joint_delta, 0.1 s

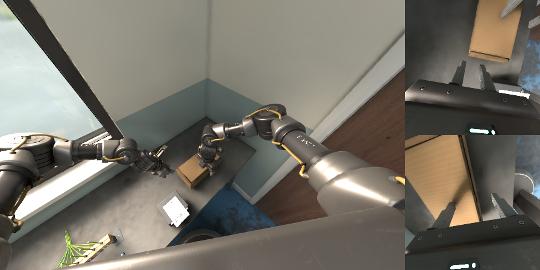R joints 73 10 -113 83 -59 -15 37, 488 -87 92, 5 4 -100, -82 -57 -6, 85. L joints 74 30 -113 104 -36 -26 95, 486 111 141, 24 -35 -91, -83 -56 0, 30. Torso joints 925. Base. Head -9 49. Camera 127 -11 817, 64 -10 -76, -15 -99 0

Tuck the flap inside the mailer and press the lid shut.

R495489497475493517492499 B500500500
